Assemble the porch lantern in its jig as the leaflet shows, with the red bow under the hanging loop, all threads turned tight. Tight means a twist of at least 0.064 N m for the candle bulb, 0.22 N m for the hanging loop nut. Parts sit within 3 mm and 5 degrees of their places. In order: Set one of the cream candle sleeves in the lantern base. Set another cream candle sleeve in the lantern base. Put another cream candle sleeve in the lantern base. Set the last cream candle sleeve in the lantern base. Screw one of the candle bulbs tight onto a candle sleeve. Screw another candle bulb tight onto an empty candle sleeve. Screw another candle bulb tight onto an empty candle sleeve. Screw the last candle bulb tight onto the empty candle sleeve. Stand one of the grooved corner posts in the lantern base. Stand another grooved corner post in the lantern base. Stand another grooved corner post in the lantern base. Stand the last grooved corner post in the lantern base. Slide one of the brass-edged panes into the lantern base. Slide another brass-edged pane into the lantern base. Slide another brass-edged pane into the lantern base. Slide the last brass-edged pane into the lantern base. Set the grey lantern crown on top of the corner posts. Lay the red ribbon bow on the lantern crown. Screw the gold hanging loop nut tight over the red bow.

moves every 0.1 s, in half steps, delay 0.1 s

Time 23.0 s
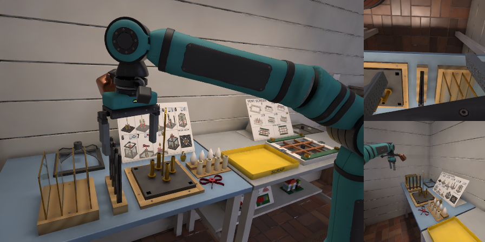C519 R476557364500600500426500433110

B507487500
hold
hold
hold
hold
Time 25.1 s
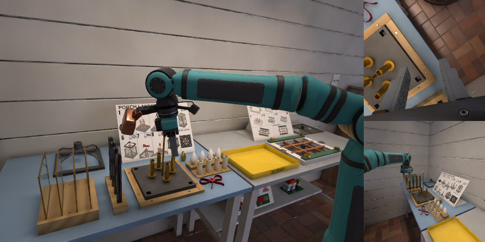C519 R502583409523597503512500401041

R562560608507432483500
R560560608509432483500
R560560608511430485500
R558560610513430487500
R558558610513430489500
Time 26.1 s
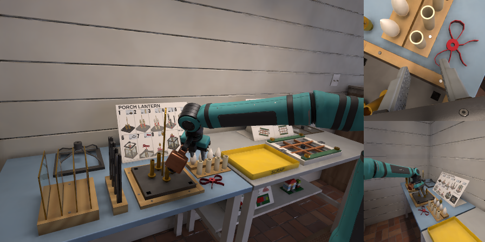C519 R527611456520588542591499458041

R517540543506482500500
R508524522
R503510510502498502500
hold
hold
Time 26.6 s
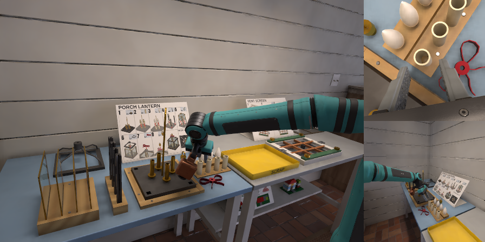C519 R530618463516587547595500469041

R502498498
R502500500
R503512508
R503526516
R506538524
R508542524
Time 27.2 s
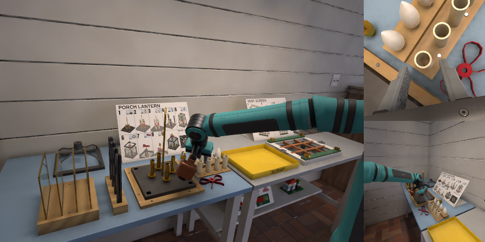C519 R530620465515587548595500469041

R510538521
R507530518
R505516510
R502506504500498500479
hold
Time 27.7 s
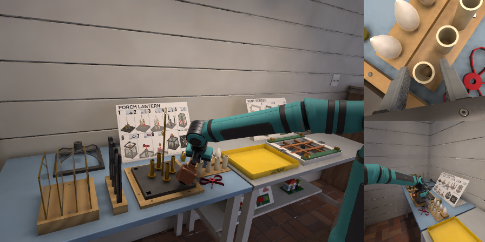C519 R531628469515587548595500469041

hold
hold
R502494500
R502476500500500500495
R500450498
R492424495500492500500
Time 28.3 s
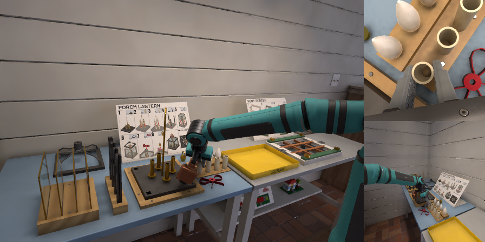C519 R531626469515587548595500470024

R477410488500484500500
R454404479500468500500
R436404470500456500500
R423404465500448500500
R417410462500444500500
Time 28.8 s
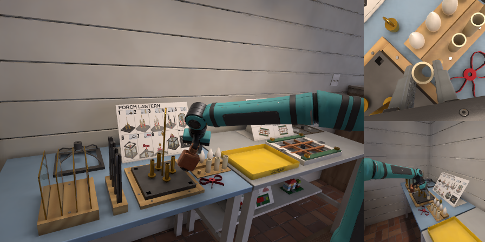C519 R523607465506587549599499489024

R409426462500442502500
R405448463500444502500
R413474466500452502500
R430496473500462500500
R457516483500476500500
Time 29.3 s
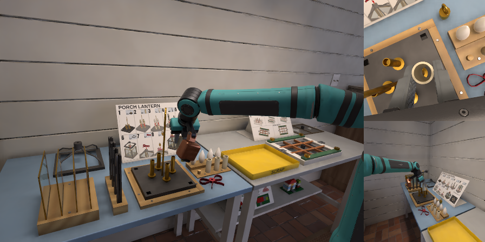C519 R503594457486587548596499529024

R479526491500486500500
R496522498
R502510498500498502500
hold
hold
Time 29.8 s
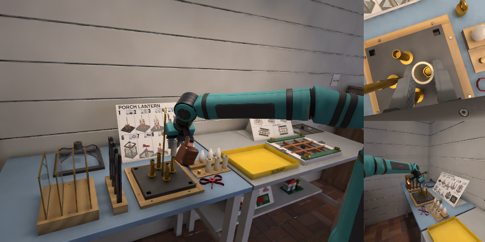C519 R499598456482587546593500538024

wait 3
R504496500
R504494500
hold
R504496500
hold
hold
R502506500
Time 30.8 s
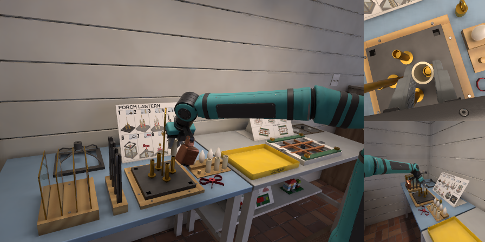C519 R499598456481587546593500538024

R502514502
R502524502
R502528500
R504544500
R502560500
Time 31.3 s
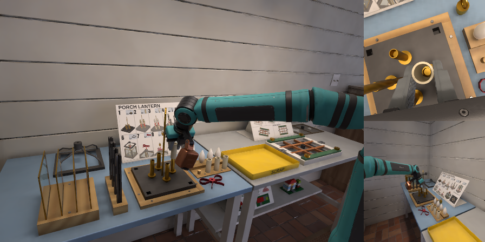C519 R499603456481587546593500537025

R502570500500500498500
R502566500
R504552498
R504536498
R504518500
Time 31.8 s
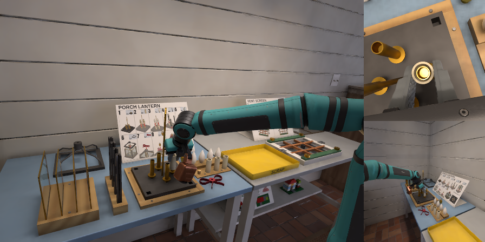C519 R499616456482587546593499537025

hold
R502500500
hold
hold
R502500500500500500517
hold
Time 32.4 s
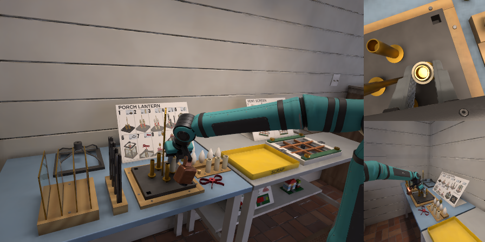C519 R499618456482587547593499537024

hold
hold
R506484494
R511462481
R528440474500506500500
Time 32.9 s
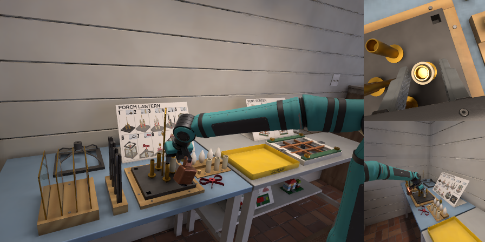C519 R499618456482587546593499537041

R559432478500518500500
R592444496500532500500
R620464518500546500500
R633488535500552500500
R636508549500552500500
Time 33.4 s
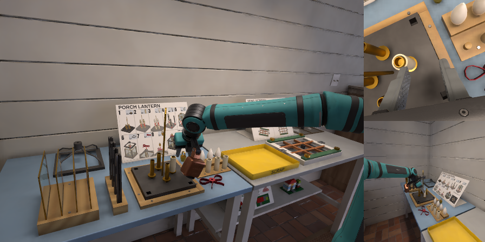C519 R513607453489587549597499522041

R626526557500546500500
R615540562500538500500
R588546558500530500500
R557548546
R528538530502508500500
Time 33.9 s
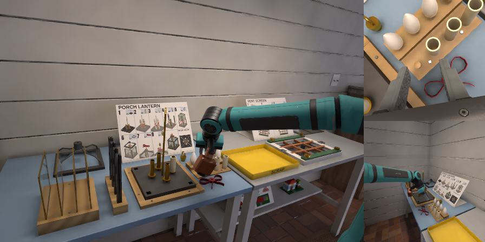C519 R539612465505587549599500490041

R511522515
hold
hold
hold
R501514508498502500500
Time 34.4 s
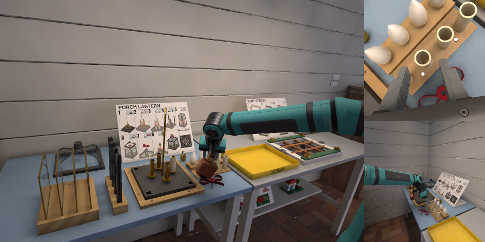C519 R542617469507586550599500486041

R501528514
R502542522
R504544524
R506538522
R505532518
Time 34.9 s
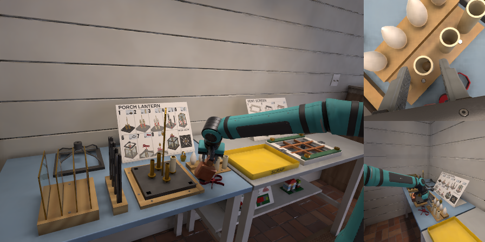C519 R542625473507587549599500485041

R503518510
hold
hold
R502496500500500500479
hold
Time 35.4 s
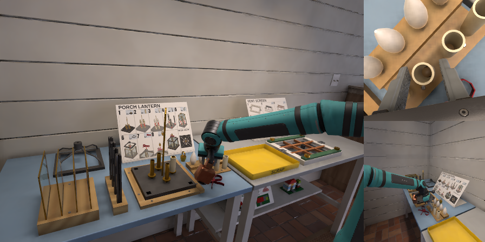C519 R542628475507587549599500486041

hold
hold
R502494498
R502472498500500500494
R498444496
R481420481500502500500
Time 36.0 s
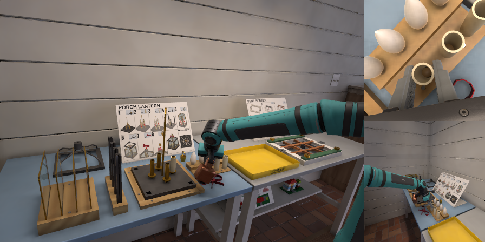C519 R542627475507587549599500486025

R461410463502506500500
R438412440502508500500
R425418427500508500500
R416422422500508500500
R412426420500510500500
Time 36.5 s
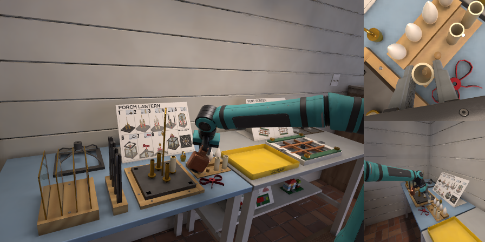C519 R533609466509587549598500482025

R408430420500510500500
R402440421498510500500
R393456425498510500500
R389472432500512500500
R396490441500510500500
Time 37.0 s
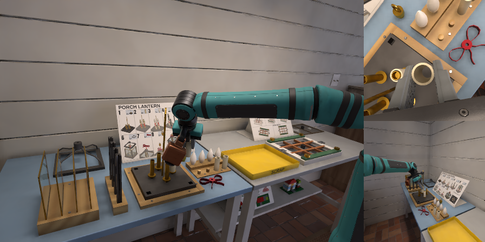C519 R513595449513587548597500475025

R413502454500508500500
R444518470
R471528484
R492524495
hold
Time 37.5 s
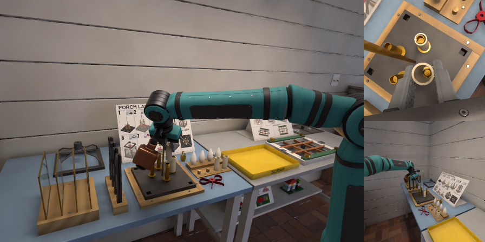C519 R495597440516587547595499469025

hold
R502498500
hold
R502500500
R502506502
R502514502
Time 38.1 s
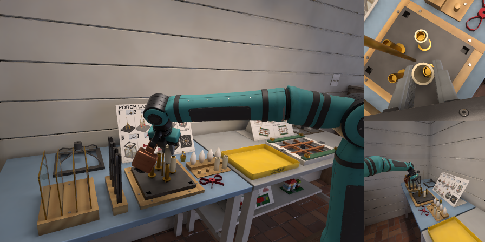C519 R494598440516587547595499469025

R502522502
R504528500
R504544500
R504560500
R502570500500502502500
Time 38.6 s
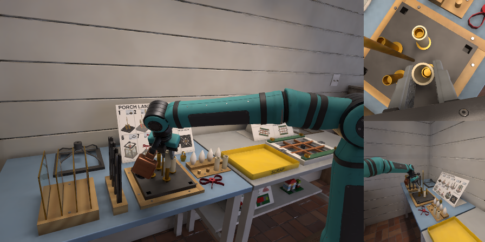C519 R495605440516587547595500469025

R502568500
R502552500
R504536500
R504518500
hold
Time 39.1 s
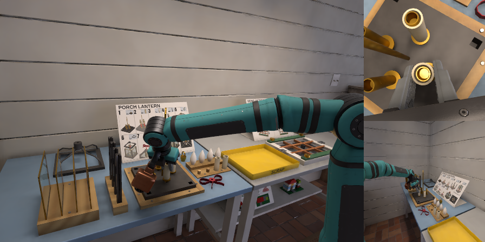C519 R494618440516587547595500468025

hold
R502500500498500500516
hold
hold
R502496500500500500500
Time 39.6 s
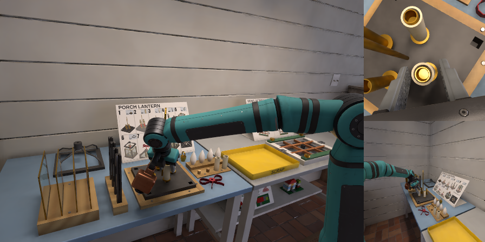C519 R494619440516587547595500468041

R502492500
R502470500
R506442500
R526416504
R553410512
R586434530
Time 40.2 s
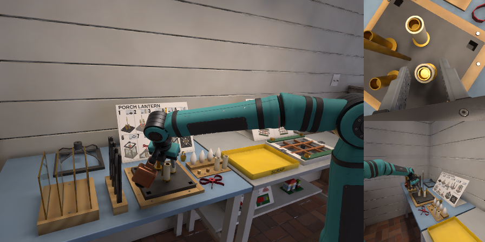C519 R495611440516587547595500469041

R610466546
R624496557
R627506563
R629510565
R625512567
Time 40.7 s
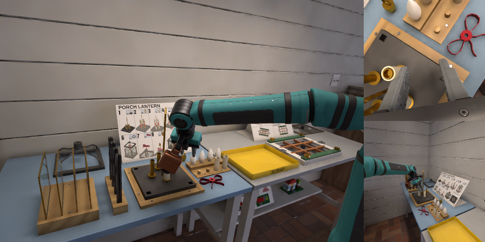C519 R518604450515587547595500469041

R621520572502500500500
R613530574
R604542579
R592548576
R567548564
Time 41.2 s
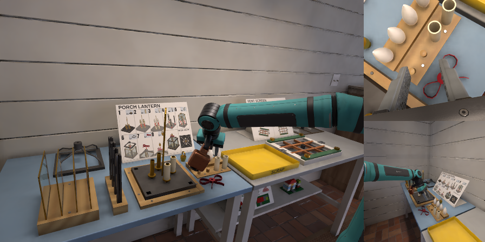C519 R543609465515587547595500469041

R541544545
R518528523
hold
R502502500
hold
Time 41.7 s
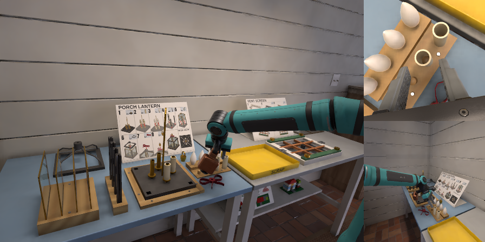C519 R552618475515587547595500469041

hold
hold
hold
R503512508
R503526516
R506540524
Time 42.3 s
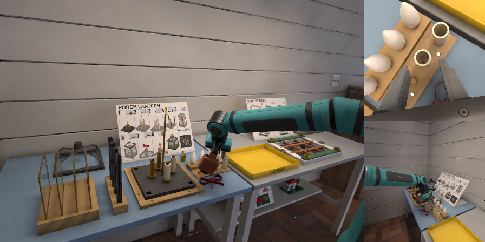C519 R552618475515587547595500469041

R508542524500498500500
R507536520
R507530516
hold
R504506504500500500480
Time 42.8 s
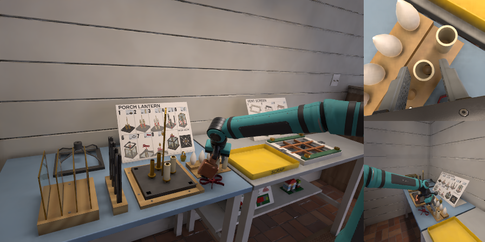C519 R553627480515587547595500469041

R502498500
hold
hold
R500494498
R500472498500500500495
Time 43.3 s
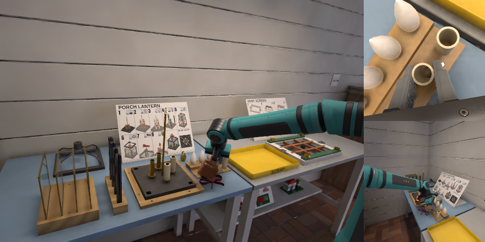C519 R554628481515587547595500469024

R498446496
R479424483500496500500
R455420465500492500500
R426426447502488500500
R409436434500484500500
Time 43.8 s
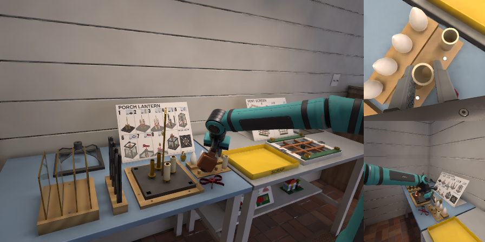C519 R549615477514587548596500472024

R399444427500482500500
R397446425500480500500
R397444425500482502500
R397444425500482502500
R397444425498482502500
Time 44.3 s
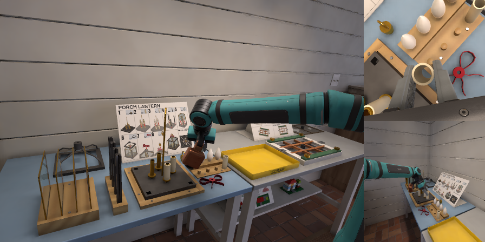C519 R527603462508586550599500485024

R397446425500480500500
R397446427500480500500
R393448429500478500500
R386452440498472500500
R377464455498466502500
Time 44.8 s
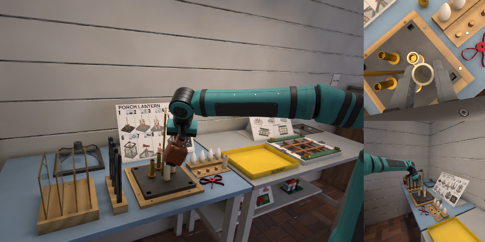C519 R504591446501587550600499500024

R374480479500456502500
R382500498500452502500
R415524514500456502500
R450544524500466502500
R481552519500478502500
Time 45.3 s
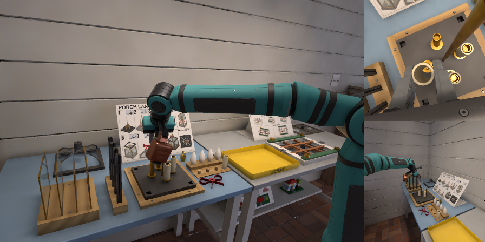C519 R479591443485587547595499530024

R495546512
R500528504
hold
hold
hold
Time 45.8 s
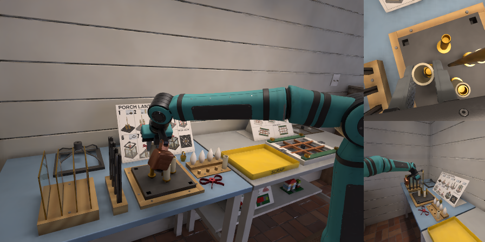C519 R477598445481587546593500537024

R504506502
R506514504
R506522504
R504528502
R502544500
R502562500500500498500
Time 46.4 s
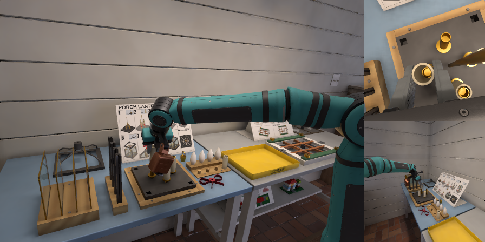C519 R478603445481587546593500537025

R502570500
R502564500500500498500
R504550500
R504534500
R504518500
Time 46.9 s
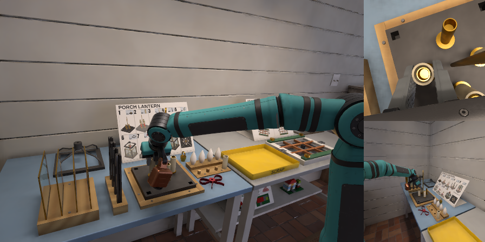C519 R477617446482587546593499537024

hold
hold
R502500500500500498516
hold
hold
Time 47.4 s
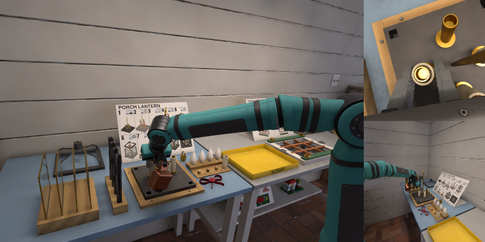C519 R478618445482587546593499537038

hold
R504492498500502500500
R508482493500512500500
R511466485500526500500
R518446475500546500500
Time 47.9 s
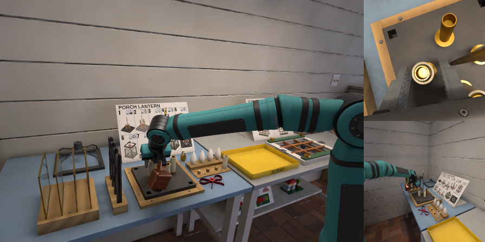C519 R478617445485587547594499534041

R528432466500556500500
R556424466500554500500
R589428478500544500500
R615448504500538500500
R623474534500536500500
